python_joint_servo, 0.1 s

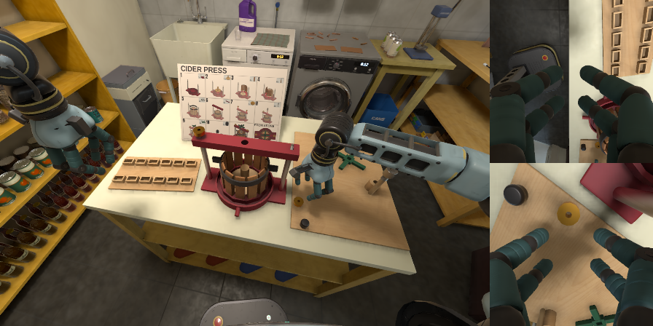R joints 74 58 -83 113 -100 87 -146, 434 -224 929, -1 -1 -100, 94 35 -1, 44, tips 19 -30 132, 19 30 131, -19 29 131, -19 -29 131. L joints 112 70 -95 112 -77 102 28, 420 300 1105, -1 0 -100, 96 -26 -1, 16, tips 19 16 131, 19 -16 131, -19 -15 131, -19 16 131. Torso joints 726. Base. Head -4 50. Camera 130 -5 1422, 64 -5 -77, -7 -100 0
right.servo_j([1.289, 1.013, -1.449, 1.965, -1.754, 1.525, -2.552])
right.gripper.move(0.044)
right.move_thumb(0.019, -0.030, 0.132)
right.move_index(0.019, 0.030, 0.131)
right.move_middle(-0.019, 0.029, 0.131)
right.move_ring(-0.019, -0.029, 0.131)
left.servo_j([1.962, 1.215, -1.662, 1.954, -1.337, 1.777, 0.489])
left.gripper.move(0.016)
left.move_thumb(0.019, 0.016, 0.131)
left.move_index(0.019, -0.016, 0.131)
left.move_middle(-0.019, -0.015, 0.131)
left.move_ring(-0.019, 0.016, 0.131)
torso.move(0.726)
base.move(0.000, 0.000, 0.000)
head.move(-0.070, 0.869)

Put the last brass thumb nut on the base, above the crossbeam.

right.servo_j([1.230, 1.007, -1.482, 1.955, -1.812, 1.452, -2.561])
right.move_thumb(0.019, -0.031, 0.131)
right.move_index(0.019, 0.031, 0.131)
right.move_middle(-0.019, 0.030, 0.131)
left.servo_j([1.962, 1.216, -1.662, 1.955, -1.337, 1.777, 0.489])
left.move_ring(-0.019, 0.016, 0.132)
base.move(0.000, 0.000, -0.001)
